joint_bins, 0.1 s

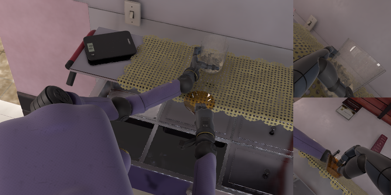R joints 72 -4 -87 59 -158 -4 -130, 529 234 1287, 29 71 -64, 25 59 77, 0, tips 17 36 105, 26 49 106, 7 49 106. L joints 46 18 -1 48 -61 -34 160, 706 528 1264, 99 11 -11, 11 -99 0, 83, tips 16 26 95, 26 -107 97, 7 -107 97. Torso joints 608. Camera 44 -616 2379, 22 65 -73, 95 -30 2

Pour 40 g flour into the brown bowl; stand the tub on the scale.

128 128 128 128 128 128 128 2 128 128 128 128 128 128 128 128 128 130 128 127 125 125 128 131 255 128 128 128 128 126 128 128 128 129 128
